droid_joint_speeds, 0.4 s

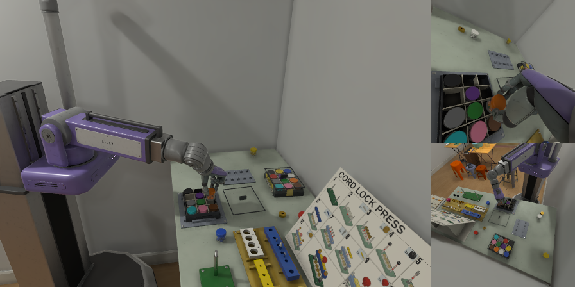R joints 10 86 22 36 -77 -78, 582 18 899, 0 0 -100, 46 89 0, 28, tips 15 22 122, 24 65 123, 6 64 124, -8 28 65, -16 31 57. Torso joints 632. Base. Camera 712 -907 1539, -11 90 -43, 99 13 1

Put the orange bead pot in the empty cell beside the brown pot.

[-0.01, -0.02, 0.000, 0.01, 0.02, -0.01, 0.86, 0.000, 0.000, 0.000, 0.000, 0.000, 0.000, 0.000, 0.000, 0.000, 0.000, 0.000, 0.000, 0.000, 0.000, 0.000, 0.000, 0.000, 0.000, 0.000]
